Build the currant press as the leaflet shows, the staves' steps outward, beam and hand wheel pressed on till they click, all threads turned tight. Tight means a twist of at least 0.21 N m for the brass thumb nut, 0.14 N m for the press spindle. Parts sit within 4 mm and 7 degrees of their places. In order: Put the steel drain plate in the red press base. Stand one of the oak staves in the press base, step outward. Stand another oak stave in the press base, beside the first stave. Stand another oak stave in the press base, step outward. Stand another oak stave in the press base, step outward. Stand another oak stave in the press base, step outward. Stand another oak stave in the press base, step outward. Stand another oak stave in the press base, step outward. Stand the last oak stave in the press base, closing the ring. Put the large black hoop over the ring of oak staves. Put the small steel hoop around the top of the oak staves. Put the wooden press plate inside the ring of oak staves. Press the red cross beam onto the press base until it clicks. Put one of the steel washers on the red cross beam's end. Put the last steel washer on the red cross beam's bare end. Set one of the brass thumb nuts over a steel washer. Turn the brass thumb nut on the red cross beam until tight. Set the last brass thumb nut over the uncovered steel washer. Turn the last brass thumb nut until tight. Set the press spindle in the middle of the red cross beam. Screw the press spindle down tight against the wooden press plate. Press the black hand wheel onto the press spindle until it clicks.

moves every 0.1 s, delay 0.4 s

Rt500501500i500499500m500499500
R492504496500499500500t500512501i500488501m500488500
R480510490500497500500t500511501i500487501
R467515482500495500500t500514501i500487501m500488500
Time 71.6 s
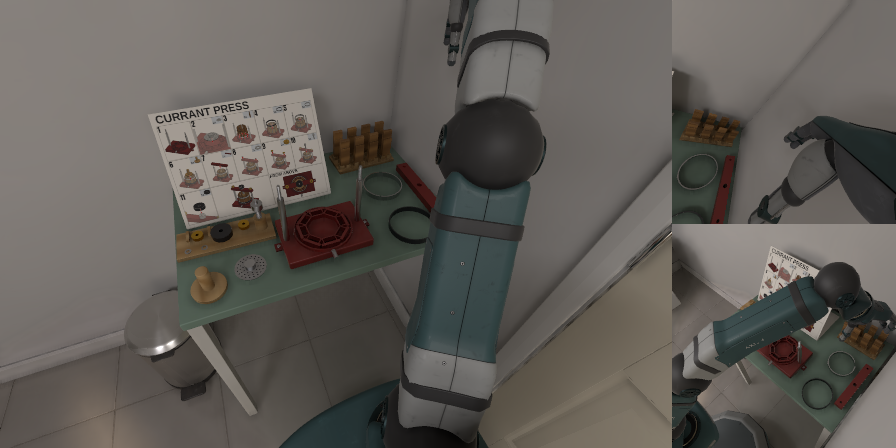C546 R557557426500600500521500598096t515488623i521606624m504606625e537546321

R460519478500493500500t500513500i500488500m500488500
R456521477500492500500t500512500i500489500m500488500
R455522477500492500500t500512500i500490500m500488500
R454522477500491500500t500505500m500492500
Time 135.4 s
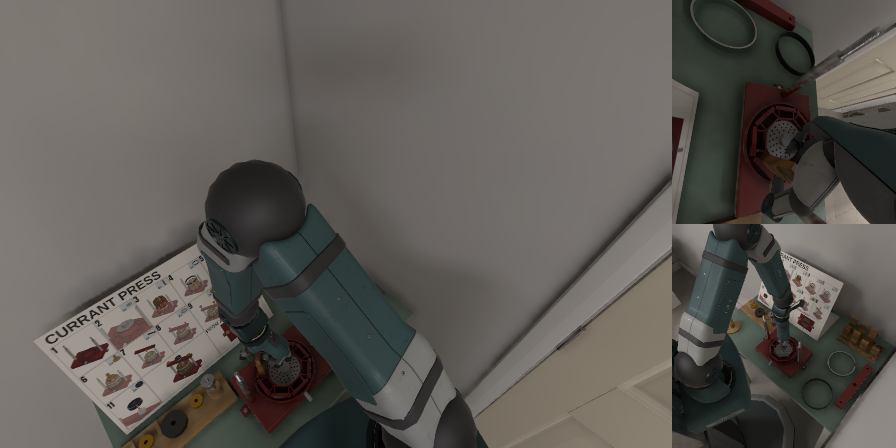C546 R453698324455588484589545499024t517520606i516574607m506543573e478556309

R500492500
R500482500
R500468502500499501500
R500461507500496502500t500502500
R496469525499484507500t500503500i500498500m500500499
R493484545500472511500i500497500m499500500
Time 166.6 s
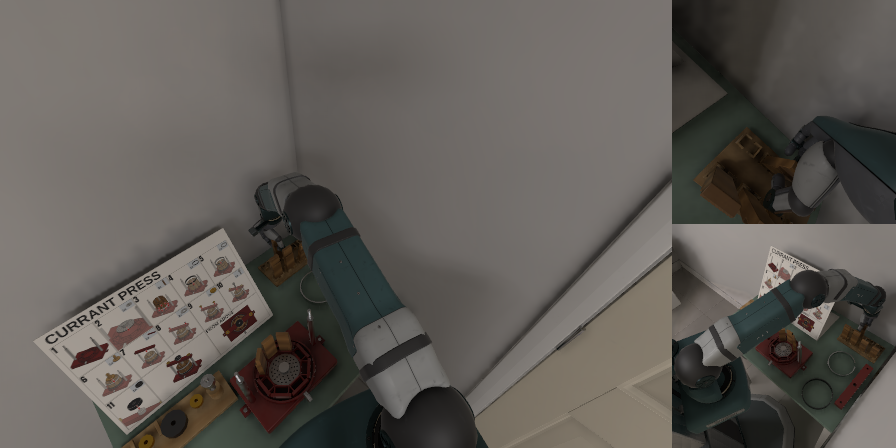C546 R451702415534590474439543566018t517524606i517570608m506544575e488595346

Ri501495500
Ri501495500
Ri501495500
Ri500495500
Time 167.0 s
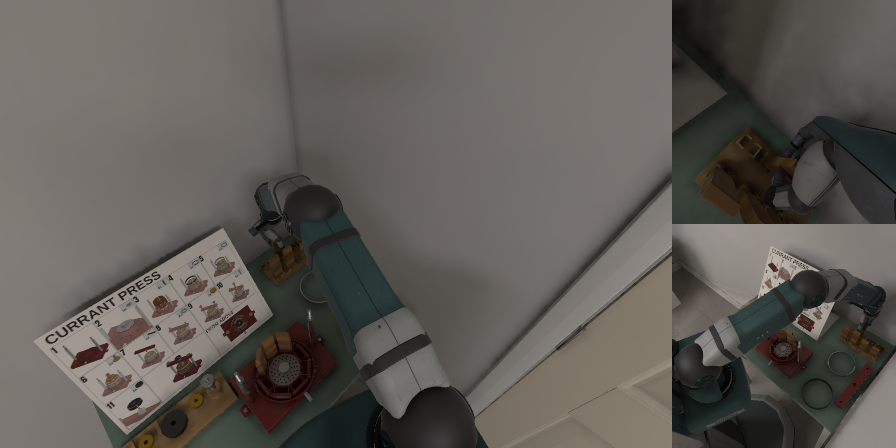C546 R451702415534590474439543566013t517526607i518563608m506544575e488595346

Ri500495500
Rt500502499i500499499m500500499
Rt500504499i500498498m500500497
hold
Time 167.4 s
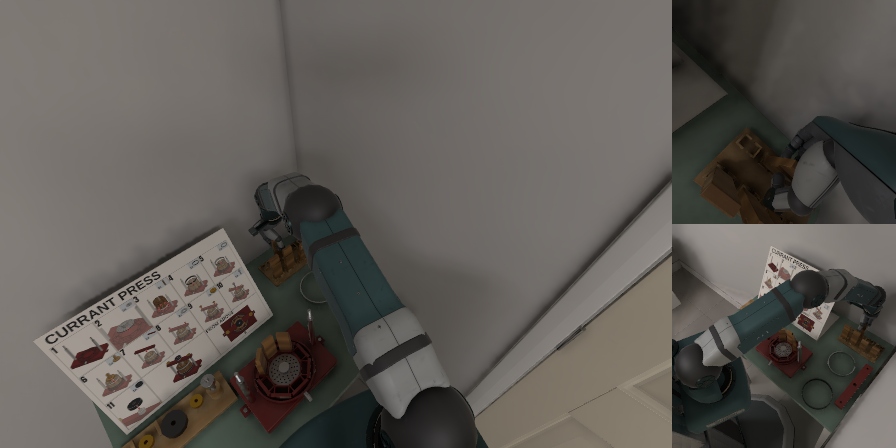C546 R451702415534590474439542566011t517525607i519558608m506544575e488595346

Rt500503499i501497498m500500497
R500500501m500500497
R499500501
R499500501m500500497
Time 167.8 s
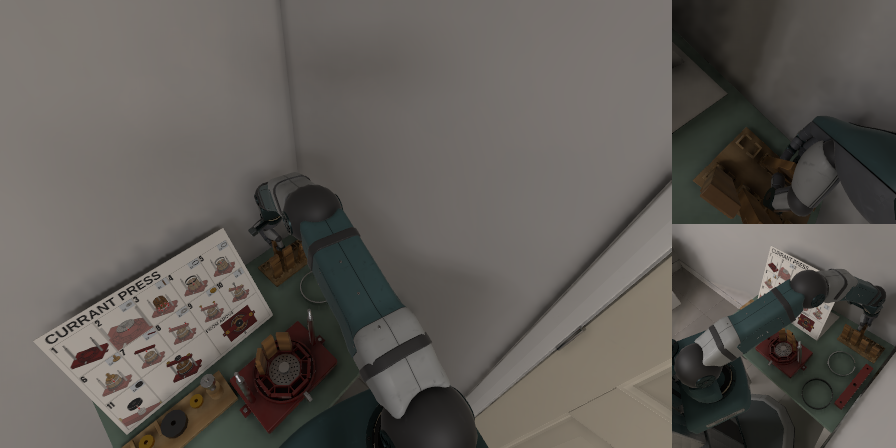C546 R451702415534590474438542566010t517525606i518557608m506544574e488595346

hold
Rm500500497
hold
hold
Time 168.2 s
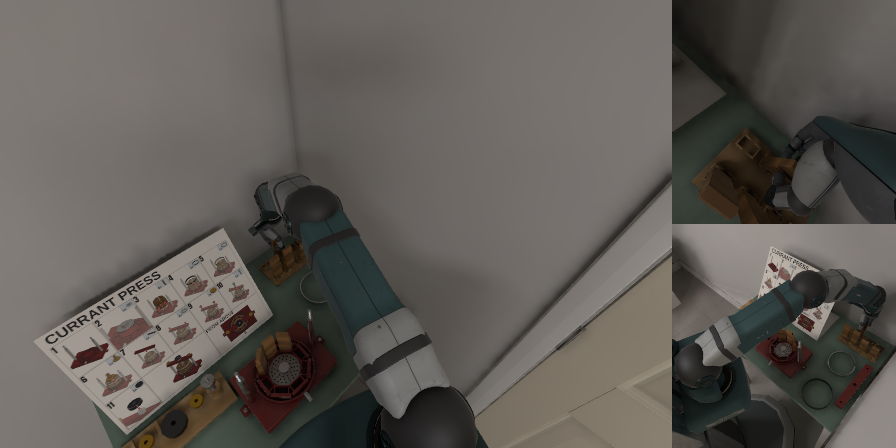C546 R451702416534590474438542566009t517527606i519557608m506544570e488595347

R500495500
R500489500
R500482500
R500475500
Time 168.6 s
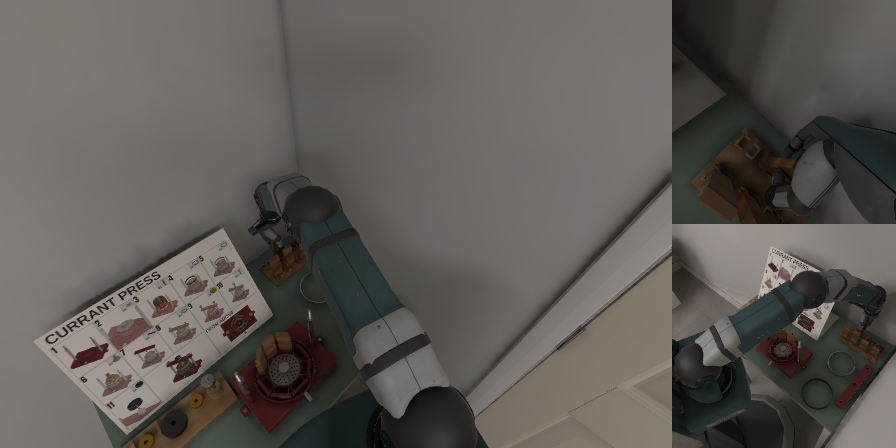C546 R451702416534590474438542566009t518527606i519557607m506544567e488595347

R500464500
R501454498500499500500
R503451487500494499500
R505455475501488498500
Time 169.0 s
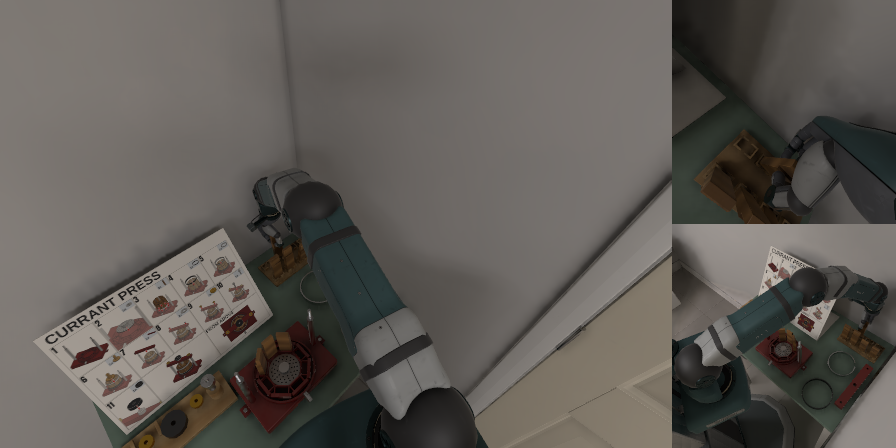C546 R451697416534590474438542566009t518527607i519556607m506544567e489593346

R508467461501482497500
R511480451501477495500
R512490445500473495500
R512495444501472495500
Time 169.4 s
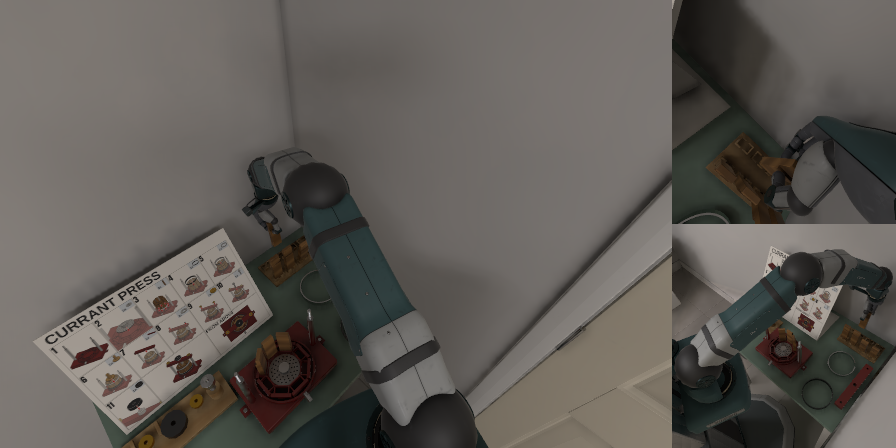C546 R452679412536590476435542563009t518527607i519556607m506544567e491580341

R512497443501472495500
R513497443501472495500
R514497443501472495500
R515497443501471495500
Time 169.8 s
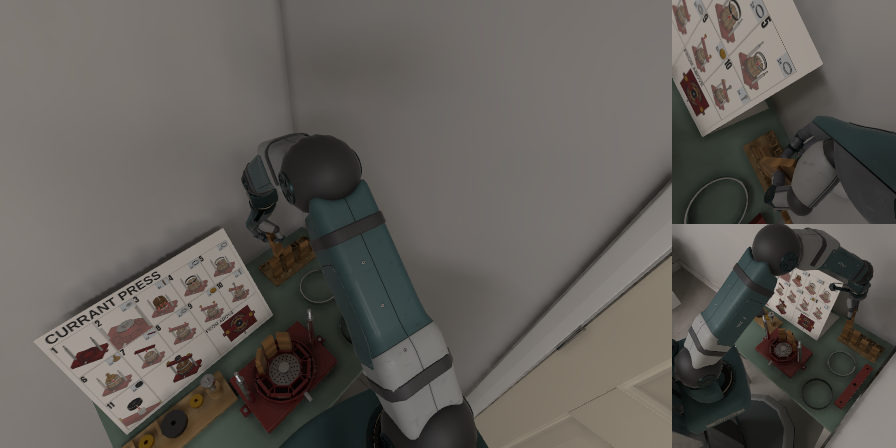C546 R456671393547588493420546539009t518527607i519556607m506544567e493561329

R515497443501471495500
R515497443501471495500
R515498443501470496500
R516500444501469496500
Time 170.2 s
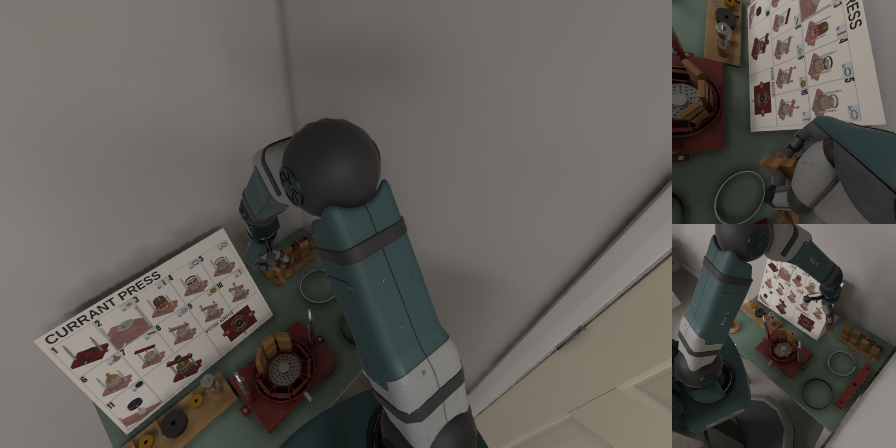C546 R462669370551585515414550506009t518527607i519556607m506544567e497548315

R516507446501469496500
R515518450501471497500
R510534465501480498500
R505545481500490499500
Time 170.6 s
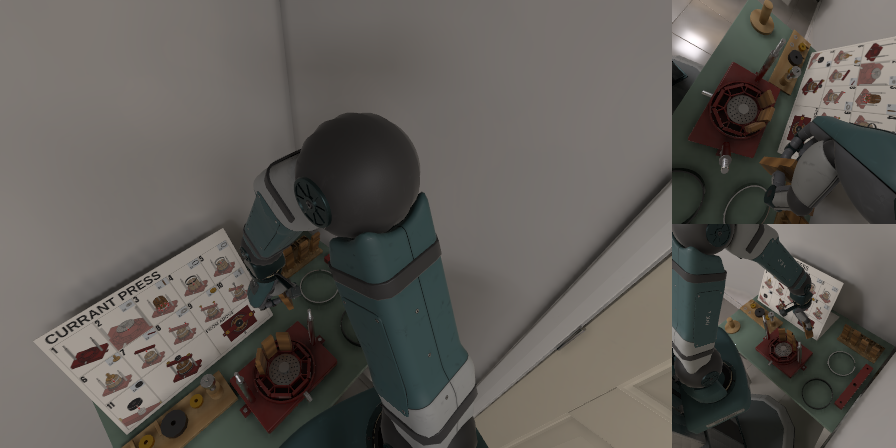C546 R469668348544581539422555471009t518527607i519556607m506544567e502540301

R501545493499496499500
R500537497
R500524498
R499513499
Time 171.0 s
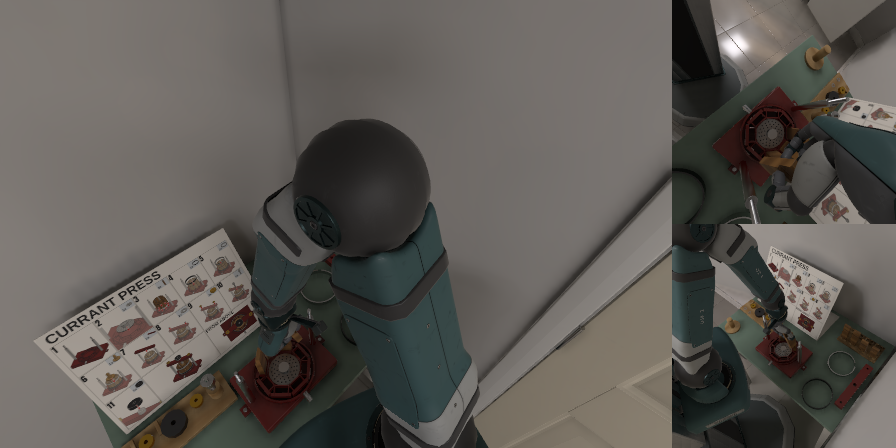C546 R474678331530579554439559448009t518527607i519556607m506544567e502538295

R499505499
hold
hold
R500500500
